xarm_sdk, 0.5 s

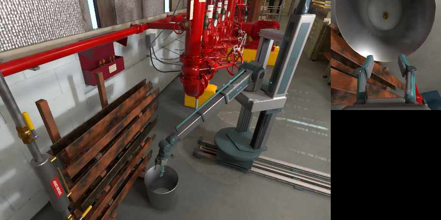R 833 256 350, 23 8 -97, -31 95 0, 56. Base. Camera 1011 1163 1464, -21 -82 -54, -97 25 0
arm.set_servo_cartesian([833.4, 255.9, 349.6, 179.9, 14.0, -162.1])
arm.set_gripper_position(494)
base.move(0.0, 0.0, 0.0)

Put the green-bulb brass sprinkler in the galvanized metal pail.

arm.set_servo_cartesian([744.5, 226.9, 366.0, 180.0, 12.2, -162.1])
